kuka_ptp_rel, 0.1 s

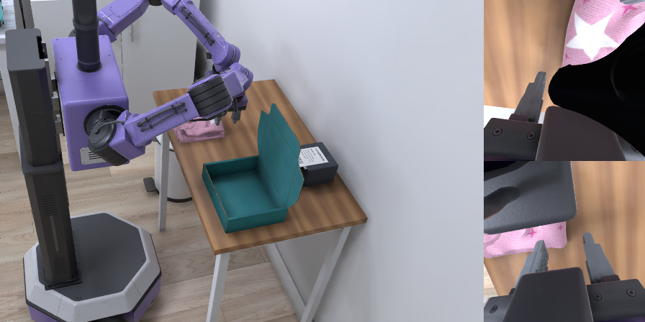R joints 130 17 49 100 -27 -60 -20, 478 -9 72, 0 25 -97, 100 -1 0, 50. L joints 123 23 58 99 -37 -96 2, 479 105 72, -1 20 -98, -100 1 1, 50. Torso joints 606. Base. Camera -65 -1279 1151, 33 66 -67, 93 -33 13

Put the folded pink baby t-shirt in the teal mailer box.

R: PTP_REL {A1 -0.81, A2 0.27, A3 -0.03, A4 -0.20, A5 -0.29, A6 0.67, A7 -0.66}
L: PTP_REL {A1 -0.76, A2 -0.81, A3 -0.09, A4 -0.72, A5 -0.40, A6 -0.53, A7 0.48}
